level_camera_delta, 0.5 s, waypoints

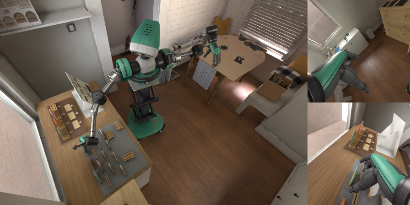R -478 1138 426, -27 94 -21, -61 0 80, 62, tips 15 -6 124, 15 99 125, 6 44 74, -10 40 66, -21 39 59. L 477 676 952, 0 100 0, -46 0 89, 96, tips 15 12 123, 21 -106 124, 4 -106 125, -13 -107 122, -28 -104 102. Base. Camera 1268, 5 79 61, 100 -6 0

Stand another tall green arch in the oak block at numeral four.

R494530499500501500499i500499500m500500501r500500501l500500500 L500500500 B500500500
